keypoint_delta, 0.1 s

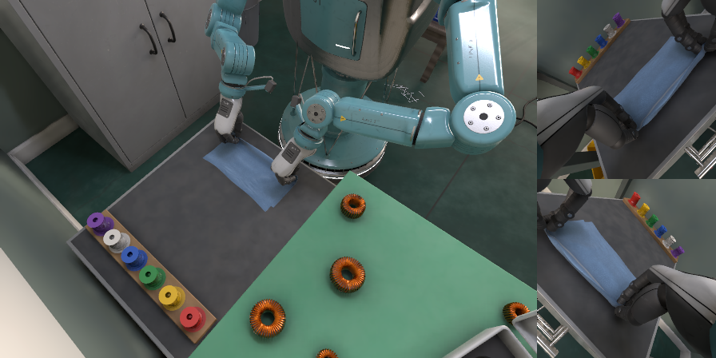R -107 730 564, 9 99 14, -53 17 -83, 0, tips 16 36 124, 22 50 124, 5 46 125. L 38 730 440, 13 99 12, 74 -17 65, 0, tips 15 -33 123, 20 -46 124, 5 -44 124. Base. Camera 1358, -2 86 51, 100 2 0

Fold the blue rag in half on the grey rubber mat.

R500500500500500500500500500t500508498i499498499m499501499 L500500501501500500501500500t501492498i501502499m499496500 B500500500
